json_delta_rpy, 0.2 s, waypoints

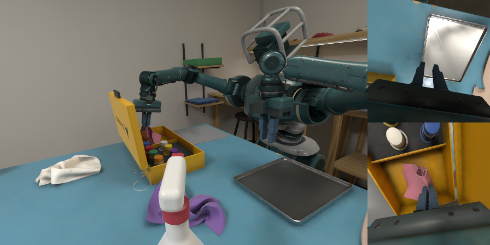R 631 -122 88, 18 1 -98, 98 6 18, 3. L 361 287 123, 0 0 -100, -1 100 0, 20. Base. Camera 792 668 338, -38 -88 -29, -91 41 -6

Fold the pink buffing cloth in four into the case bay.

{"right": {"position": {"x": 15.9, "y": 1.4, "z": -19.1}, "rotation": {"roll": 0.2, "pitch": -1.4, "yaw": 0.0}, "grip": 0.00}, "left": {"position": {"x": 0.3, "y": -0.1, "z": -0.2}}}
